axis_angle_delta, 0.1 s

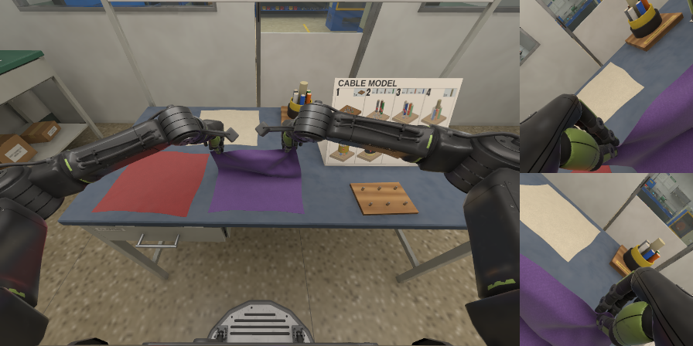R 565 -86 923, 14 -1 -99, 99 7 14, 0, tips 16 44 123, 22 54 125, 5 54 124, -13 49 121, -28 52 109. L 564 131 921, 17 0 -99, -97 18 -17, 0, tips 14 -40 125, 22 -47 125, 5 -50 125, -13 -47 122, -28 -49 109. Base. Head 0 48. Camera 102 0 1321, 67 0 -74, 0 -100 0

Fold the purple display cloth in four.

right position: -0.1 0.0 0.0; thumb: 0.2 1.8 -0.8; index: -0.2 -1.2 -0.5; middle: 0.0 -0.3 -0.1; little: 0.0 0.0 0.0
left position: -0.1 0.0 0.0; rotation: 0.04 0.81 0.59 0.2; thumb: 0.3 -2.6 -1.1; index: -0.3 1.2 -0.6; middle: 0.0 0.7 -0.4; ring: 0.0 -0.1 0.0; little: 0.0 -0.1 0.0
base: 0.0 0.0 0.0
